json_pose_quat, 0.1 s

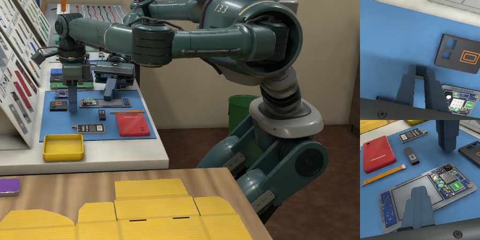R 409 -6 18, 26 86 -43, 96 -28 1, 0. L 505 84 20, 0 -1 -100, 0 -100 1, 14. Base. Camera 507 1454 487, -19 -92 -34, -98 19 5
{"right": {"position": [0.409, -0.006, 0.018], "rotation": [0.315, -0.677, -0.509, -0.428], "gripper": 0.000}, "left": {"position": [0.505, 0.084, 0.020], "rotation": [0.003, 1.000, -0.002, -0.002], "gripper": 0.014}, "base": [0.000, 0.000, 0.000]}

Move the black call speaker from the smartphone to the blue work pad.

{"right": {"position": [0.409, -0.008, 0.003], "rotation": [0.308, -0.687, -0.513, -0.412]}, "left": {"position": [0.507, 0.085, 0.013], "rotation": [0.002, 1.000, -0.002, -0.002], "gripper": 0.012}}
